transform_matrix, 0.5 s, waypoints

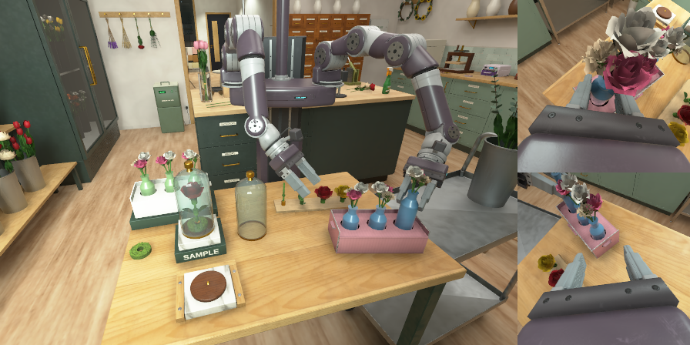R 567 66 159, 37 66 -65, 87 -49 0, 70. L 606 330 136, 59 -51 -63, -64 -77 1, 43. Base. Camera 1211 -43 535, -89 -5 -46, -4 100 -2
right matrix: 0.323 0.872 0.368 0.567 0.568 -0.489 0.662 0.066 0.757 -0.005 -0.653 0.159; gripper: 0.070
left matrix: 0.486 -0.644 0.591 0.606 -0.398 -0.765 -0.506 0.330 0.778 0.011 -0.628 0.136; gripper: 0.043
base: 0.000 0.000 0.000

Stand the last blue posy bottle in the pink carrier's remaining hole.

left matrix: 0.483 -0.643 0.594 0.606 -0.395 -0.766 -0.508 0.331 0.782 0.010 -0.624 0.089; gripper: 0.033
